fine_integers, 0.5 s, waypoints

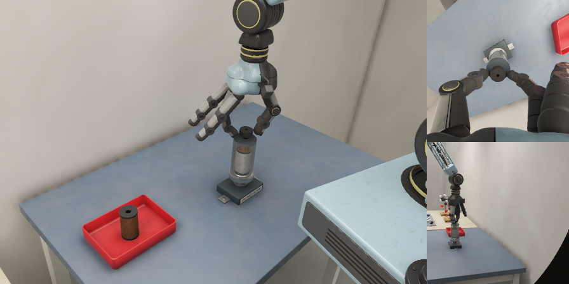R 471 149 993, -1 0 -100, 27 96 -1, 40, tips 0 -32 176, 30 119 162, 0 31 178, -30 125 157. Camera -181 629 1453, 73 -43 -53, -48 -87 5
47128,14862,99322,-4324,-31060,71,3966,0,-3238,17553,3034,11862,16225,0,3058,17814,-3034,12472,15689

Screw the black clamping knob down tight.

47096,14806,99379,9427,-29891,63,4033,0,-3276,17542,3034,12421,15662,0,3078,17813,-3034,12389,15721
